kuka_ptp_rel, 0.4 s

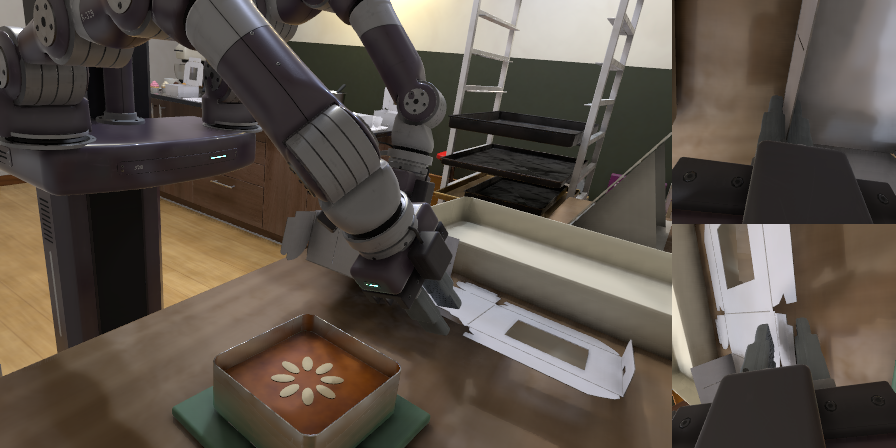R joints 2 67 -4 60 51 46 -31, 686 -81 69, 34 55 -76, 3 -82 -57, 24. L joints -6 40 18 79 19 42 -9, 529 91 46, 1 -23 -97, 0 -97 23, 5. Torso joints 642. Base. Camera 826 -515 312, -52 79 -33, 81 58 9

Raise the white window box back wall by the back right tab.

R: PTP_REL {A1 -0.03, A2 -3.60, A3 1.50, A4 3.03, A5 2.15, A6 1.01, A7 -12.83}
R: GRIP(7.8)
L: PTP_REL {A1 -0.14, A2 0.27, A3 -0.16, A4 -0.28, A5 -0.26, A6 0.35, A7 0.32}
L: GRIP(0.0)
